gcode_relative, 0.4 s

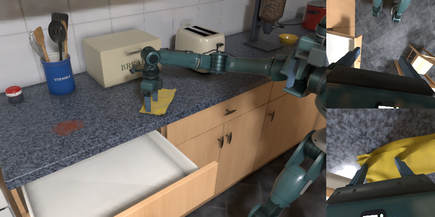R 445 -593 925, 0 0 -100, -79 -62 0, 77. L 351 -31 1201, 0 0 -100, 0 100 0, 110. Camera 949 217 1503, -48 -69 -54, -82 57 -1

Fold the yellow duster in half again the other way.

T1 G91 G1 X9.3 Y8.5 Z29.6 A0.1 B0.5 C-19.6 S47.1
